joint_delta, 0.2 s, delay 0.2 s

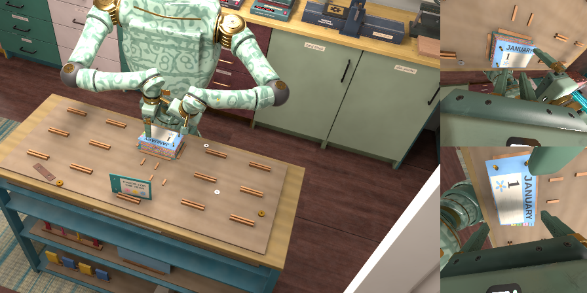R joints 72 11 -83 111 112 -124 50, 335 15 108, 0 0 -100, 100 1 0, 110. L joints 76 46 -75 114 131 -96 90, 375 112 170, -26 -42 -87, 0 -90 43, 24. Torso joints 358. Base. Camera 1403 390 1166, -69 -7 -72, -20 98 10

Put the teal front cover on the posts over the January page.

R500498500496500500499500 L499502501499501500496500 B498450538
